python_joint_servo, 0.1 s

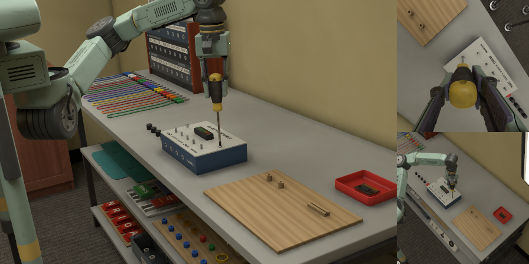R joints -47 109 67 105 65 106 68, 654 -70 222, 0 0 -100, -74 67 0, 30. Torso joints 610. Base. Camera -8 -1182 576, 44 83 -34, 86 -50 -8
arm.servo_j([-0.828, 1.896, 1.178, 1.828, 1.139, 1.843, 1.185])
arm.gripper.move(0.030)
torso.move(0.610)
base.move(0.000, 0.000, 0.000)

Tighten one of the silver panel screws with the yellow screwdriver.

arm.servo_j([-0.819, 1.885, 1.176, 1.823, 1.149, 1.851, 1.659])
arm.gripper.move(0.019)
